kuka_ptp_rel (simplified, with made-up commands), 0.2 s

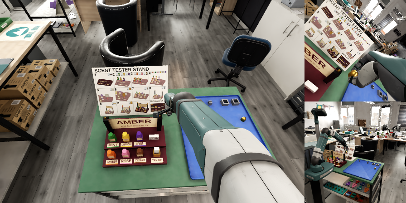R joints -91 27 98 18 0, 36 611 222, 1 1 -100, -2 100 1, 17, tips 14 30 124, 19 62 125, 3 61 125. Torso joints 692. Base. Head 87 53. Camera -56 248 776, 3 61 -80, 100 -5 0

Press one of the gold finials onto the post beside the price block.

PTP_REL {A1 -2.05, A2 -0.37, A3 -0.36, A4 1.19, A5 -0.22}
GRIP(2.1)
